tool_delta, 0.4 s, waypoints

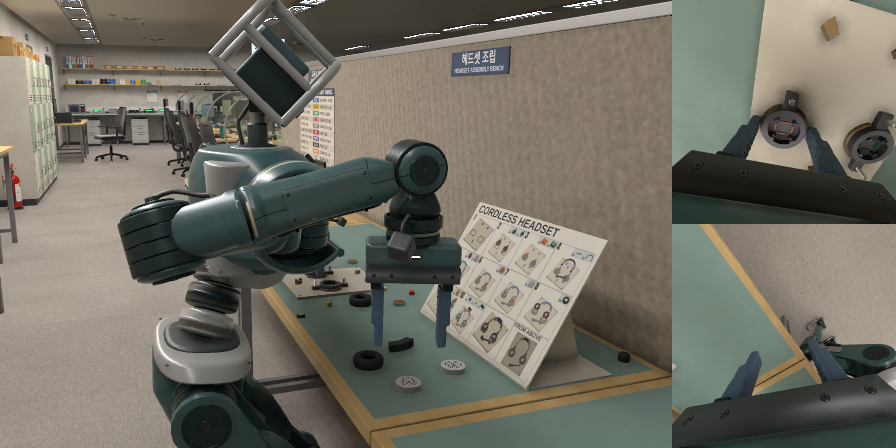R 92 291 718, -1 100 0, -100 -1 4, 66. L -55 492 1701, 0 100 0, 31 0 -95, 65. Base. Camera 517, 0 21 98, 100 0 0

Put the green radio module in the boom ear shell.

R500500500 L500501482500501500501 B500500500
